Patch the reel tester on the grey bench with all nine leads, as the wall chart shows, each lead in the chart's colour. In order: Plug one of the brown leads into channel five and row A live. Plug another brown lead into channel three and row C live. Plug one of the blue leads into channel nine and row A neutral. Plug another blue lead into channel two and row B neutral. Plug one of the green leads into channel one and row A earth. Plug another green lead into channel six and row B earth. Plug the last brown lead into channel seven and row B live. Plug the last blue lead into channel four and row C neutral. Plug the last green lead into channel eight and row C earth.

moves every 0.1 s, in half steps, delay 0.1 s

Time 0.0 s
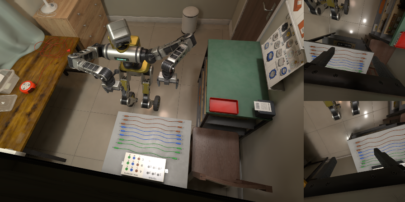C562 R416740389500600500598500478110e356696428 L505743399500600500598500478110e543701460

hold
B500500502
B500500507
B500500515
B500500523
L502500501 B500500530
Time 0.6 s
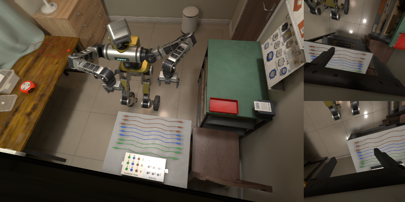C562 R419740389500600500598500481110e359696425 L508743402500600500598500481110e544701464

R502500501 B500500537
B500500544
B500500550
B500500556
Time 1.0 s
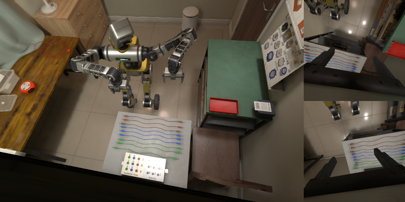C562 R433740389500600500600500495110e368696417 L519743414500600500600500495110e547701479

L499500502 B500500562
L501500503 B500500567
R502500501 B500500572
B500500576
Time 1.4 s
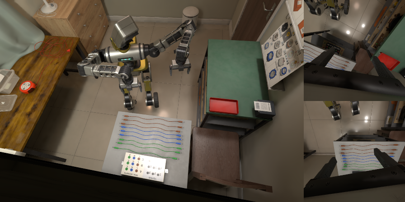C562 R450740392500600500599500512110e383696407 L531743430500600500599500511110e546701503

B500500579
B500500581
B500500583
B500500585
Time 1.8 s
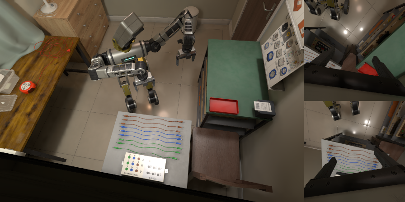C562 R472740400500600500594500534110e404696399 L542743457500600499594500534110e540701531

B500500586
B500500586
B500500585
B500500584
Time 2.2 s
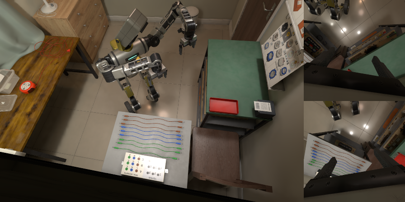C562 R494740414500600500582500557110e428696397 L546743487500600499582500557110e525701559

B500500582
B500500579
B500500575
B500500572
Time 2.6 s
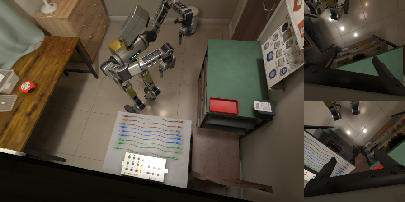C562 R510740433500600500566500575110e449696399 L544743516500600500566500575110e506701580

B500500568
B500500562
B500500556
B500500551
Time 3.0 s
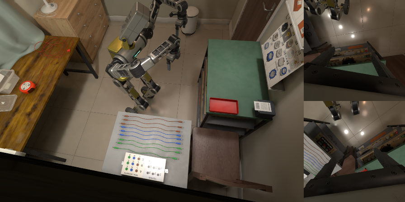C562 R520740452500600500549500587110e466696405 L535743540500600500549500587110e488701593

L501500498 B500500545
R501500498 B500500537
B500500530
B500500523
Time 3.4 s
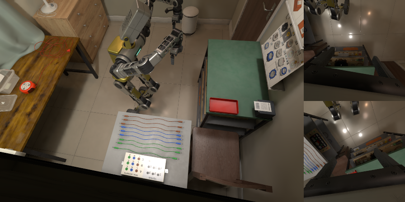C562 R523740462500600500539500592110e475696410 L529743551500600500539500592110e476701600

B500500516
R499500497 L501500498 B500500508
B505500502
B516500500
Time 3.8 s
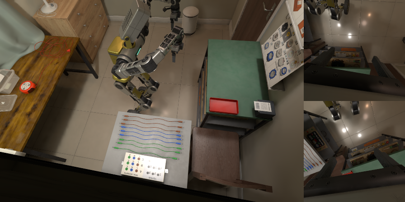C562 R524740465500600500535500594110e478696411 L527743555500600500536500593110e473701601

B532500500
B546500500
R504502499 B555500500
B558500501
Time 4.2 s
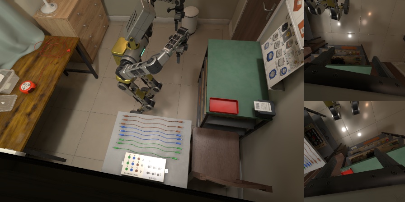C562 R538740460500600500536500593110e494696405 L541743550501600500536500593110e489701595

B555500501
B547500501
B534500500
B519500500
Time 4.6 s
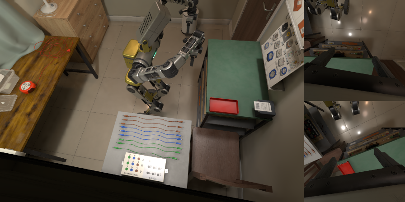C562 R559740452500600500535500594110e513696398 L562743542500600500535500594110e508701587

B505500498
B500500493
B500500485
B503500477
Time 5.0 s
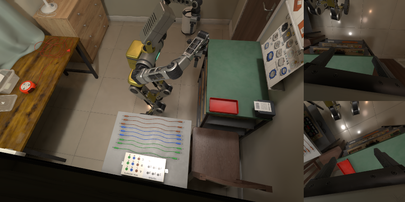C562 R561740450500600500536500593110e513696396 L565743540501600500537500593110e512701586

B505500469
R499500497 L501500498 B507500461
B508500454
B508500447
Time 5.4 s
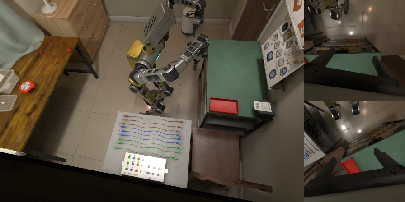C562 R560740438500600500547500588110e506696390 L574743526500600500547500588110e526700579

B509499441
B510499436
L501500498 B510499431
B511499426
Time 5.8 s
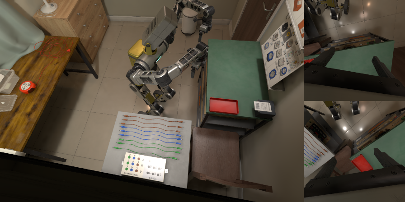C562 R555740421500600500561500579110e493696382 L584743506500600500561500579110e548700563

B511499422
R499500497 L501500498 B512500419
B512500417
R500500500 B513499416
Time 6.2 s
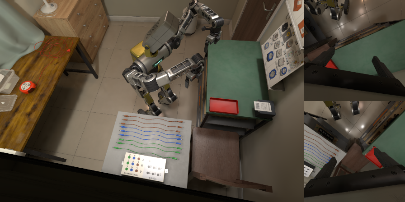C562 R545740399500600500577500563110e475696375 L592743475500600500578500563110e571700538

B513498415
B513499415
B512499416
B512499417
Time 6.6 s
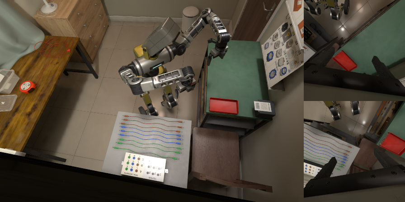C562 R528740378500600500591500542110e454696373 L593743440500600500591500542110e588700507

B512499420
B511499423
B511499427
B510500431
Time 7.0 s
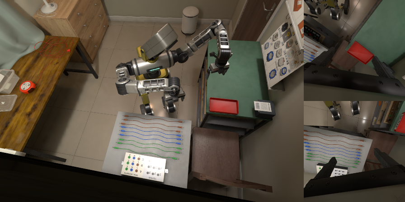C562 R508740364500600500598500520110e435696375 L585743409500600500598500519110e596700475

B509500437
B508500443
B508499449
L499500502 B507499456
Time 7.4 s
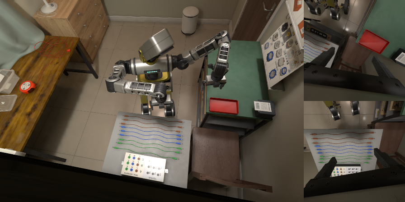C562 R490740356500600500600500501110e422696380 L575743386500600500600500501110e597700451

B505500463
R502500501 B504500471
B503500479
L502500501 B502500487
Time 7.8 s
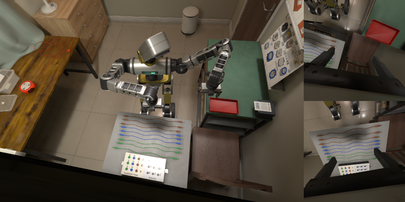C562 R480740353500600500600500491110e415696384 L567743374500600500600500491110e596700438

R502500501 B501500494
hold
hold
hold
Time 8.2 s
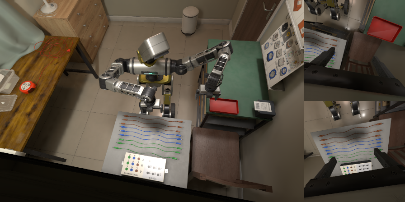C562 R478740353500600500599500490110e415696384 L566743373500600500599500489110e596701437

B500500499
B503500491
B507500480
B509500476
B506500484
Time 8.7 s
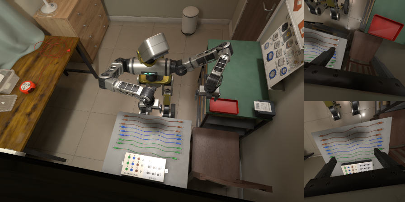C562 R474740350500600500599500485110e411696385 L562743366500600500599500485110e595701429

hold
hold
hold
hold
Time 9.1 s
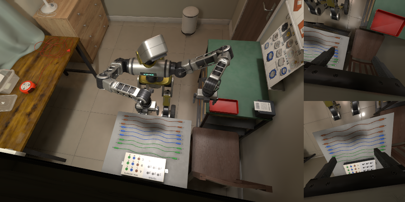C562 R473740350500600500599500484110e411696385 L561743365500600500599500484110e595701428

hold
R500508500e500508500 L500508500e500508500
R500524500e500524500 L500524500e500524500
R500538500e500538500 L500538500e500538500
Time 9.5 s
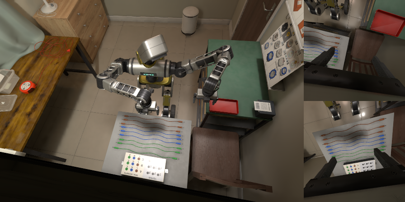C562 R473741350500600500599500484110e410699385 L561744365500600500599500484110e595703428

R500542500e500544500 L500542500e500544500
R500538500e500540500 L500538500e500538500
R500524500e500526500 L500524500e500524500
Re500508500
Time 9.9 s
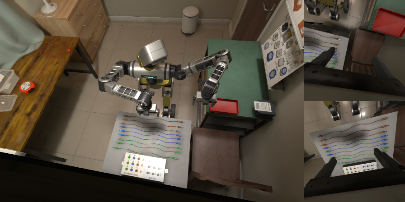C562 R473750350500600500599500484110e410706385 L561752365500600500599500484110e595711428

hold
hold
hold
hold
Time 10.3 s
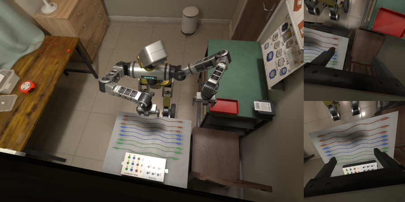C562 R473750350500600500599500484110e410706385 L561753365500600500599500484110e595710428

R501518485490494503496 L508518482492504493496
R500540468477484505485 L518540455480510485486
R503566442459470507500 L530562419460522474500
R506578422442456508490 L537570394444534466490
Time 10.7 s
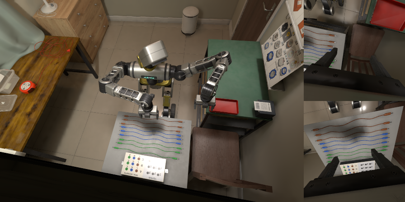C562 R473758343498599484600502495095e409708384 L565760356510598484596487477096e597714426

R514566418437444506500e476516496 L527550386436548465500
R521542427439438504490e473512499 L508522393435556469490
R528518438442436503500e472512501 L486492406435562473500
R534504450444434502490 L468474421437566474491
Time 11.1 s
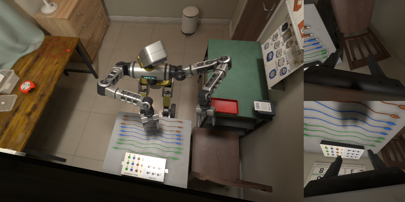C562 R477768328510582444593512535075e404712383 L567767334514577438577451458076e600723427

R540488463446432503500 L453458439438568476500
R542476476447432505490 L442446454442570478490
R541470491451432508500 L431440472444570478500
R541466504452430509489e463510508 L425438489445570477490
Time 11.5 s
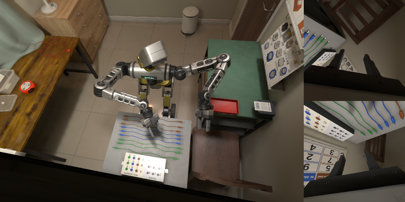C562 R486764322540559430565535567055e397716383 L555756324486543411543422455057e600724434

R537464515452428511500e464502513 L421442507445572475500
R533466526450428515489e467494516 L423450520446570473489
R524472536451428519500 L424462531447570471500
R514480545454428524488 L422474541450570468489
